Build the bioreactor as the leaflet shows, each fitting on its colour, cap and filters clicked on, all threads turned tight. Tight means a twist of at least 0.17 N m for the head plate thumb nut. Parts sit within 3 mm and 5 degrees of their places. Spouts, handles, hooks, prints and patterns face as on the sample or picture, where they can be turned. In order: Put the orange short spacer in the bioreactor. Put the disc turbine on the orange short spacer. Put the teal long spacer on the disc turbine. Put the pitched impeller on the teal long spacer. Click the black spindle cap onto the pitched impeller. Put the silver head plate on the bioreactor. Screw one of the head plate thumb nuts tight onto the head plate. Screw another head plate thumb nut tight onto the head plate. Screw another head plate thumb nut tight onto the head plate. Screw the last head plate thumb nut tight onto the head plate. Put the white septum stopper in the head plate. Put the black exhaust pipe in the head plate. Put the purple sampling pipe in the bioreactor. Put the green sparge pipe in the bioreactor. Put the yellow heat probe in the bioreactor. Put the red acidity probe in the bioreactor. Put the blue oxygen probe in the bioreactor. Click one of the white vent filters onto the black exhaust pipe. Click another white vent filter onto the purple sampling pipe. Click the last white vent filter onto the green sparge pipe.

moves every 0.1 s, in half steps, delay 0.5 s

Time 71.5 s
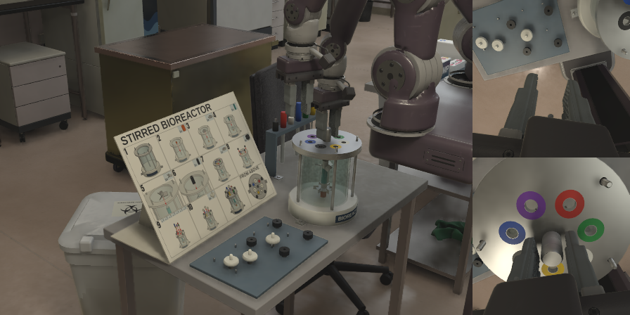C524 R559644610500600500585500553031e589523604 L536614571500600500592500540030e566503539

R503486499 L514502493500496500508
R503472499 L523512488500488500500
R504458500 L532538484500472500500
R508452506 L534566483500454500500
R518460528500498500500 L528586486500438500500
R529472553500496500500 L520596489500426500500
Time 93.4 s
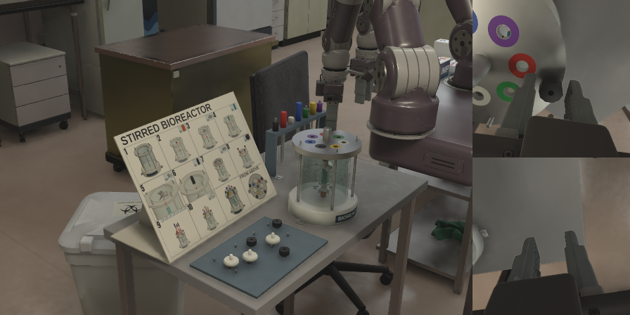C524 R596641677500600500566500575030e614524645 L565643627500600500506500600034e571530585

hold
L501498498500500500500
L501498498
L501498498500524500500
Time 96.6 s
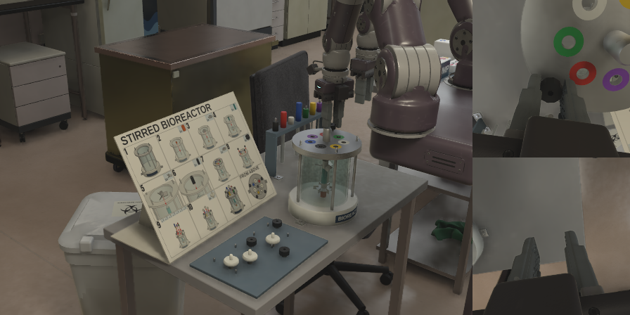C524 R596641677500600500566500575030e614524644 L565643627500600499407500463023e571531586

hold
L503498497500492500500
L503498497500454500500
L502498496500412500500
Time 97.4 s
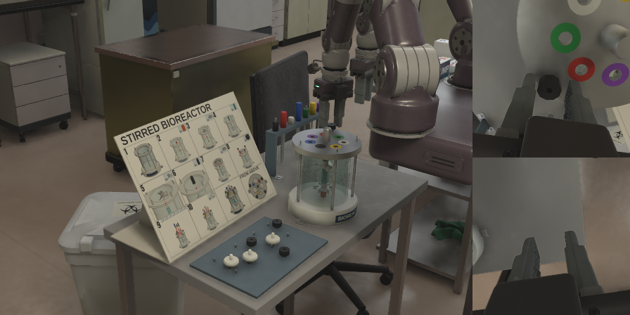C524 R596641677500600500566500575030e614524644 L565643628500600499409500459033e571530586

L502498496500384500500
L502498496501384498500
L499498497501384498500
L499498497500384500500
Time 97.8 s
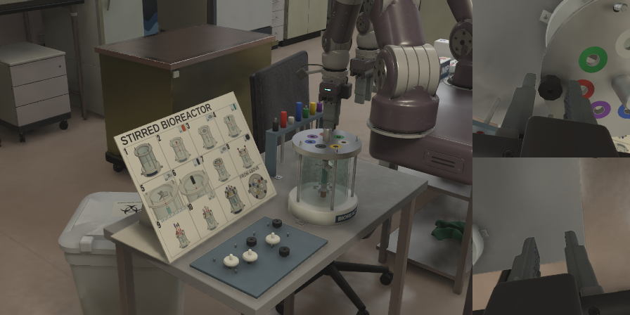C524 R596641677500600500566500575030e614524644 L565643627500600500464500407033e571530586

L500500496500384500500
L502498496501384498500
L501498498501384498500
L501498498501384498500
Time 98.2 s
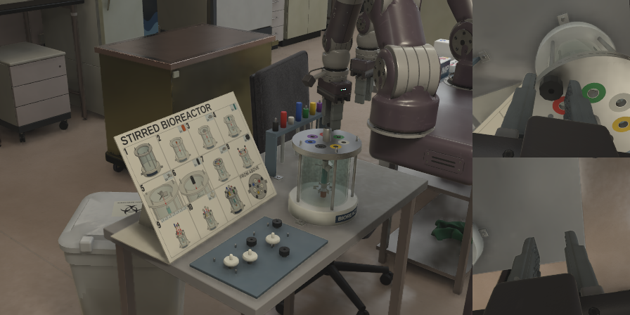C524 R596641677500600500566500575030e614524644 L565643628500600500545500411033e571530585

L499498497500384500500
L499498497500384500500
L501498498501384498500
L502498496501384498500
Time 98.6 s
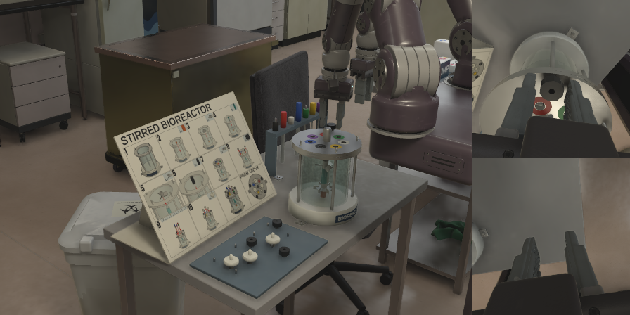C524 R596641677500600500566500575030e614524644 L565643627500600500596500474033e571530585

L502498496500384500500
L500498496500384500500
L499498497501384498500
L499498497501384498500
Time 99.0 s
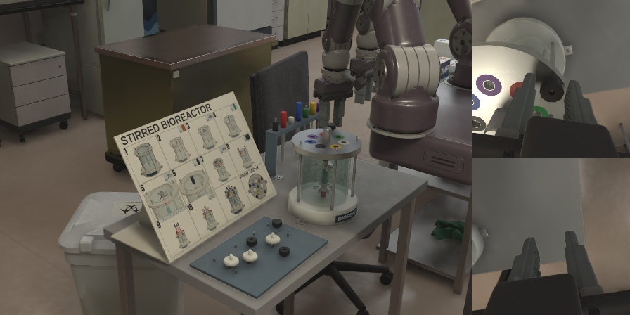C524 R596641677500600500566500575030e614524644 L565643628500600500584501554033e571531585

L501500498500384500500
L502500496500392500500
L502498496500430500500
L499498497502472501500
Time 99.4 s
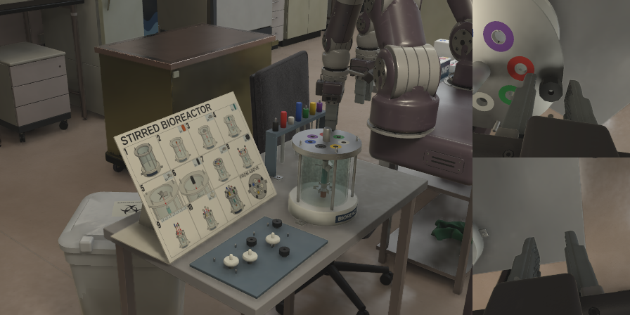C524 R596641677500600500566500575030e614524644 L565643627500600500516500599033e572531585

L499498497
L502498496500500500467
hold
L500498500
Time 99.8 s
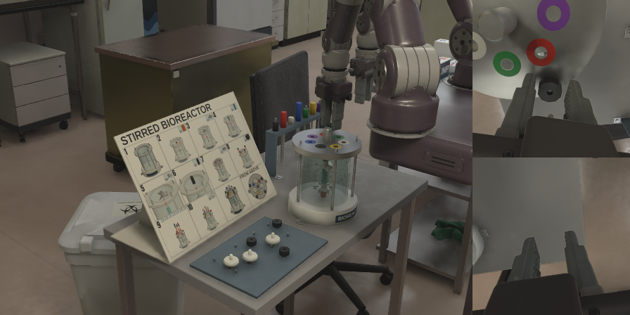C524 R596641677500600500566500575030e614524644 L565643627500600500442500581033e571531585

hold
L500498500500508500500
L500498500500548500500
L500498500500590500500
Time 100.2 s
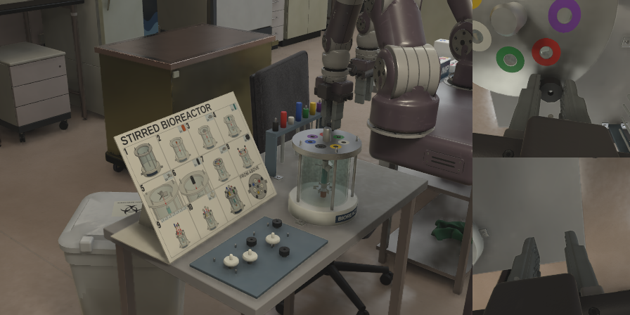C524 R596641677500600500566500575030e614524644 L565643627500600500437500578024e571531585

L501498498500612500500
L501498498500618500500
L501498498500618500500
L501498498500616500500
L502498496500616500500
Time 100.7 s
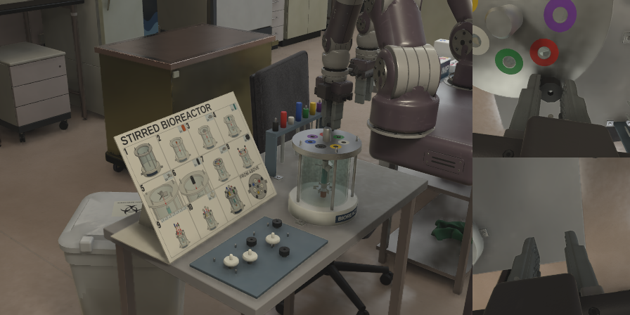C524 R596641677500600500566500575030e614524644 L565643627500600500448500585024e571531585

L500498496502616501500
L500498496502616501500
L500498496499616502500
L500498496499616502500
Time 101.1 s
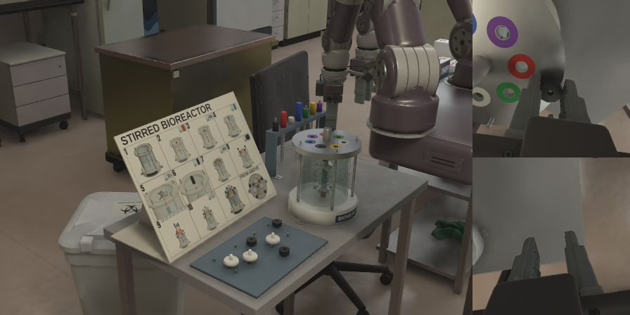C524 R596641677500600500566500575030e614524644 L565643628500600500527500596024e571531585

L498498495499616502500
L498498495501618503500
L498498495501620503500
L498498495499622502500
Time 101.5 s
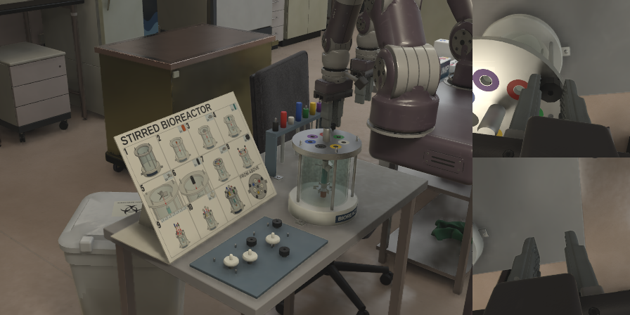C524 R596641677500600500566500575030e614524644 L565643628500600500590500544024e571531585

L497498497499620502500
L498498499501618503500
L500498500502620501500
L501498498502622501500
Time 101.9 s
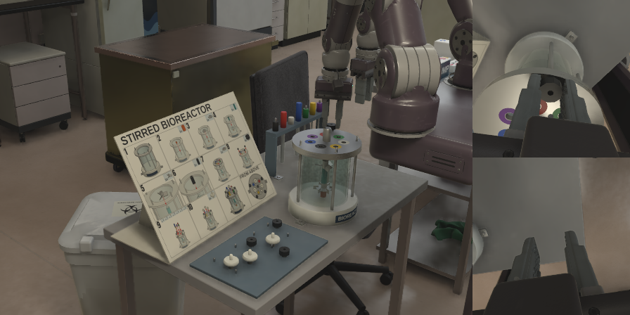C524 R596641677500600500566500575030e614524644 L565643628500600500594500466024e571531585

L499498497502614501500
L499498497499576502500
hold
L502498496502508501500
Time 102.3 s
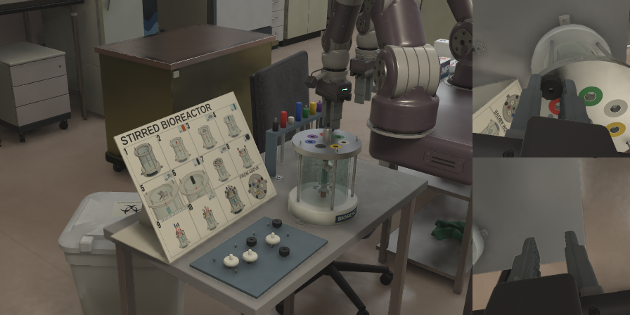C524 R596641677500600500566500575030e614524644 L565643627500600500538500407023e571531585

hold
hold
L502498496500502500515
hold
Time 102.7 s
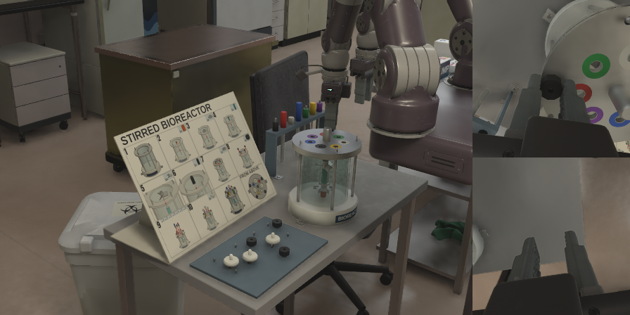C524 R596641677500600500566500575030e614524644 L565643628500600500467500406023e571531585

hold
hold
hold
hold
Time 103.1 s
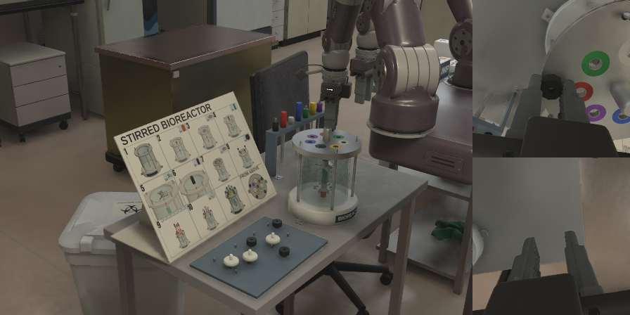C524 R596641677500600500566500575030e614524644 L565643628499600500465500406022e572531585

L500484496
L498468495500498500500
L489454482501486498500
L475452464501468498500
L453466439500448500500
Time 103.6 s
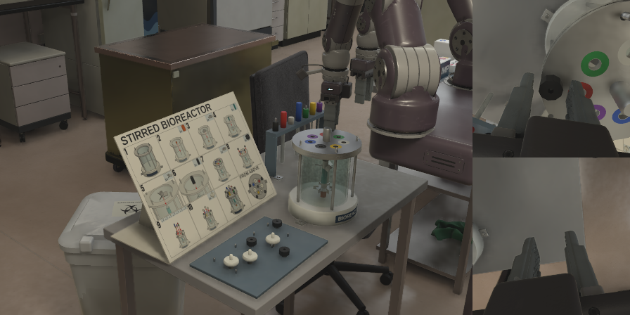C524 R596641677500600500566500575030e614524644 L565643628500600500464499407037e572531585

L440484420500430500500
L432494412500416500500
L431498409498406499500
L432498412497402501500
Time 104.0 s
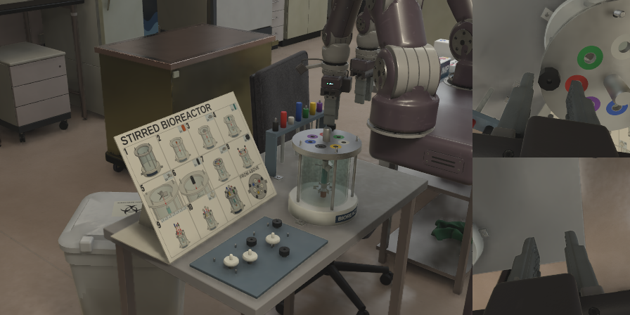C524 R596641677500600500566500575030e614524644 L564638626500600500468500405037e571527582

L435500416497400501500
L439508417499398502500
L442522421500398500500
L447546432498400499500
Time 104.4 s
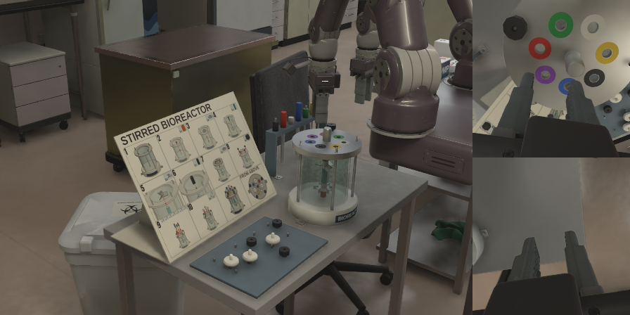C524 R596641677500600500566500575030e614524644 L553633612500600501514501401037e565520572

L458572443498400499500
L469592457499404502500
L477602468499408502500
L484606477499418502500
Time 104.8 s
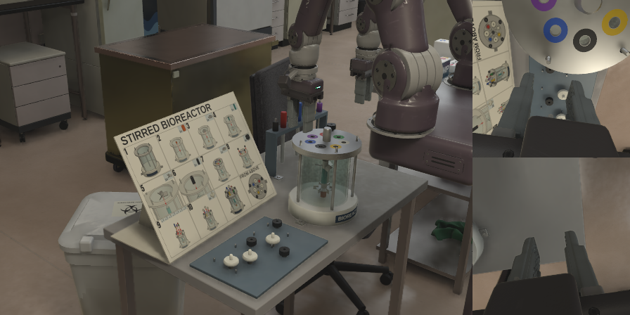C524 R596641677500600500566500575030e614524645 L539634595500600501575500434037e557517564

L490608484500432500500
L494602489502456501500
L498592490501478503500
L500572496501492503500
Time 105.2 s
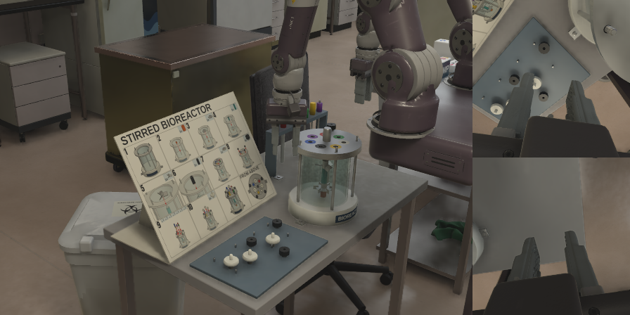C524 R596641677500600500566500575030e614524644 L530647584500600500600500499037e546525564

L502552496
L501528498
L501514498
L501504498500500500500
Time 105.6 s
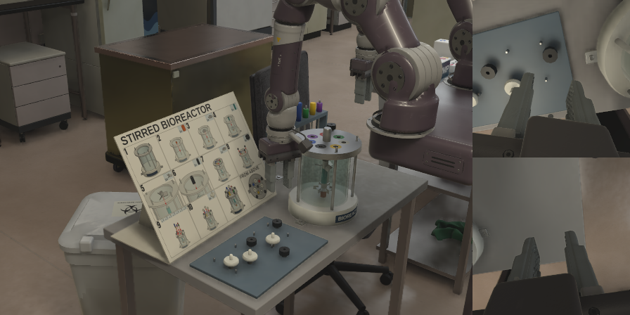C524 R596641677500600500566500575030e614524644 L527669581501600500589500546037e536543571

hold
hold
L501500498
hold
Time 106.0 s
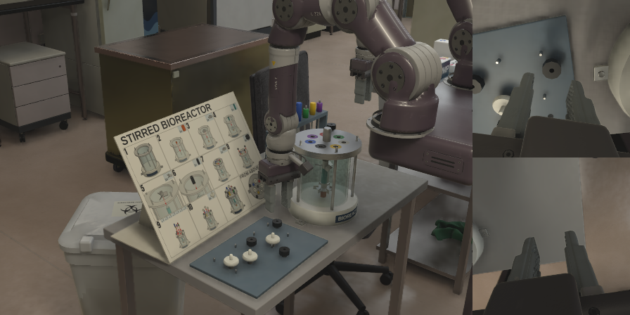C524 R596641677500600500566500575030e614524644 L527681580500600500587500549037e534554573

L501506498
Re500502500 L501514498e491516511
L503526499e487526514
L500538500
L500540500
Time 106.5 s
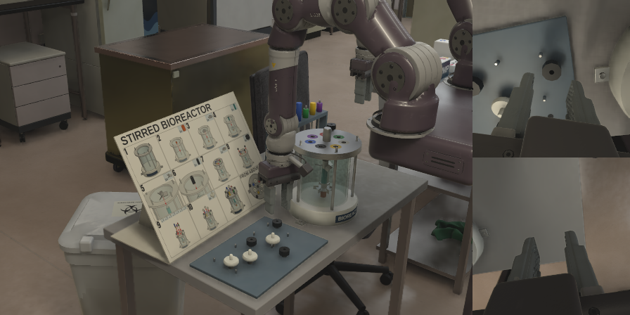C524 R596641677500600500566500575030e614524644 L527681580500600500587500549037e533555573

L501528498
L501514498
hold
L501500498
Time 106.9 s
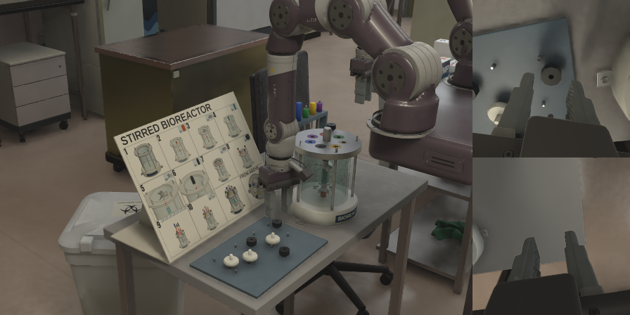C524 R596641677500600500566500575030e614524644 L527686580500600500587500549037e532558575

L501500498500500500462
hold
hold
hold
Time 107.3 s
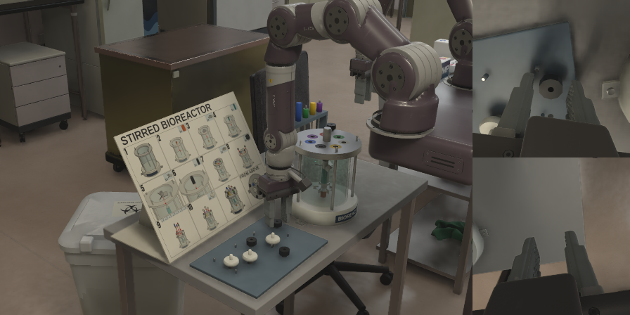C524 R596641677500600500566500575030e614524644 L527691580500600500587500549037e531564576

hold
hold
hold
hold
